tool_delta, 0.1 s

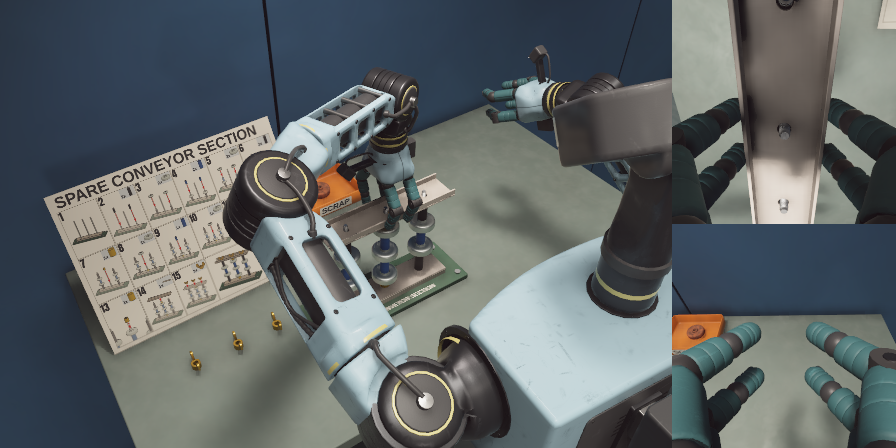R 280 650 1034, -47 44 77, 86 1 52, 30, tips 19 -23 131, 19 23 131, -19 24 131, -19 -23 131. L 60 722 820, 0 100 0, -52 0 86, 50, tips 19 33 131, 19 -33 131, -19 -33 131, -19 33 131. Base. Camera 941, -2 68 74, 100 4 0

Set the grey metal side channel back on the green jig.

R500500500500500500499t500500500i500500500m500500500r500500500 L501500501500500500485t500486497i499524493m500523494r500477494 B500500500
